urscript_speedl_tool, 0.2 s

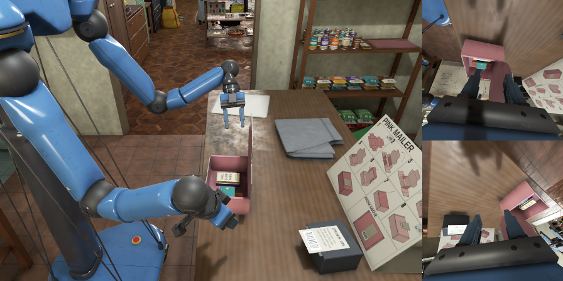R 24 608 534, 33 82 46, -69 -12 72, 50. L 79 598 983, 7 77 -63, 100 -9 -1, 50. Base. Camera 1571, -1 56 83, 100 2 0

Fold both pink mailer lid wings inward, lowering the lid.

speedl(in_tool([-0.238, -0.014, 0.105, -0.67, 0.02, -1.50]), a=5) # right
rq_move(119) # right
speedl(in_tool([-0.002, 0.196, -0.011, 0.32, 0.03, 0.01]), a=5) # left
rq_move(120) # left
set_base([0.000, 0.000, 0.00])
